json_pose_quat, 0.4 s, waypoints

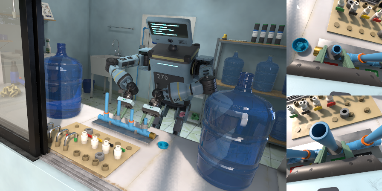R 609 -105 91, 67 -1 -74, -2 -100 0, 45. L 609 95 90, 66 0 -75, 0 -100 1, 44. Base. Camera 1599 603 608, -84 -46 -29, -50 86 10
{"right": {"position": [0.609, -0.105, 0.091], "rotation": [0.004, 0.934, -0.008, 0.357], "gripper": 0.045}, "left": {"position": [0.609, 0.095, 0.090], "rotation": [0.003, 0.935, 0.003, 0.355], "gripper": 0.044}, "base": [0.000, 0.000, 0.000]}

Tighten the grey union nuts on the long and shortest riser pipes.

{"right": {"rotation": [0.101, 0.895, -0.264, 0.345], "gripper": 0.055}, "left": {"position": [0.609, 0.097, 0.091], "rotation": [0.101, 0.899, -0.256, 0.341], "gripper": 0.055}, "base": [0.000, 0.000, -0.001]}
